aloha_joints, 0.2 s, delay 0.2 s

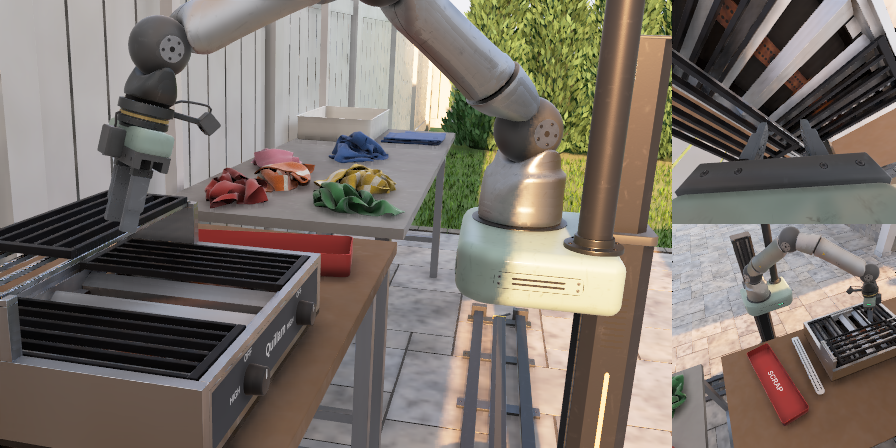R joints -32 45 16 71 -15 51 1, 564 453 208, 20 16 -97, -74 67 -4, 46. Torso joints 574. Camera 111 1259 441, 20 -95 -26, -98 -21 3
[-0.560, 0.793, 0.272, 1.232, -0.261, 0.888, 0.023, 0.42, 0.574]

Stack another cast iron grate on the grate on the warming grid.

[-0.745, 0.780, 0.140, 1.268, -0.275, 0.844, 0.427, 0.42, 0.574]
